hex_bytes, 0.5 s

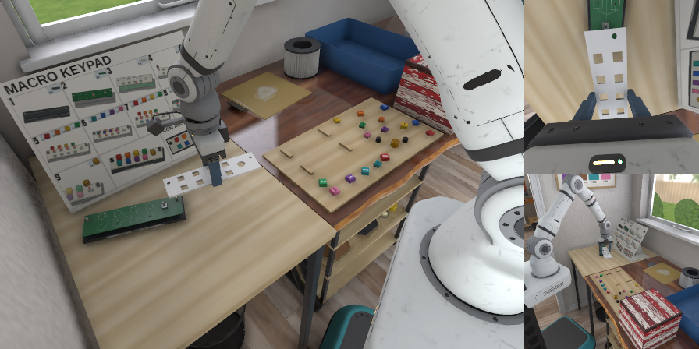R -129 494 523, -1 100 1, -41 -1 91, 57. Base. Camera 577, -3 70 72, 100 4 0

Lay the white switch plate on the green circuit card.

DAA6B280D80680391B97E800800800
